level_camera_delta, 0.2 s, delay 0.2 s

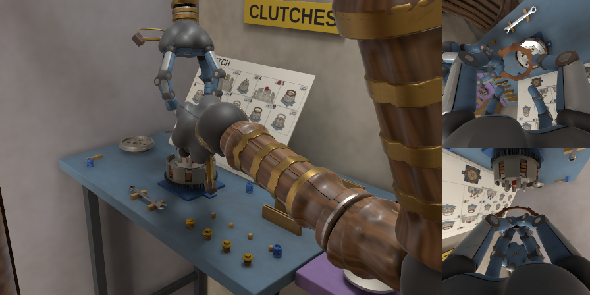R -52 314 904, -21 33 92, -74 -67 7, 1, tips 0 -9 177, 10 0 177, -1 11 178, -11 1 178. L -68 269 972, 7 95 -31, -84 22 50, 94, tips 0 57 179, 56 0 179, 0 -57 179, -57 0 179. Base. Camera 1307, 0 36 93, 100 -1 0

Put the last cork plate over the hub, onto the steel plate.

R500500500500500500499t498531476i458502462m501455459r546496458 L500519494494496498532t500516500i516500500m500484500r484500500
